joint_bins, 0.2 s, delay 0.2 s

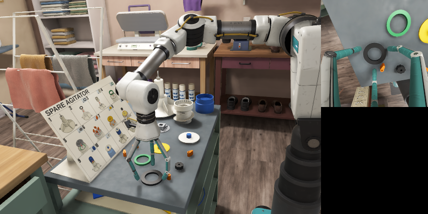R joints 102 -8 -119 69 -72 65 26, 505 198 28, 0 0 -100, -71 -71 -1, 88, tips 0 -51 200, 44 25 199, -44 26 199. Torso joints 284. Base. Camera 214 843 586, 32 -86 -41, -95 -32 -7

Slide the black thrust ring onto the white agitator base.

126 128 127 127 127 127 128 129 128 128 128 128 128 128 128 128 128 128 128 128 128
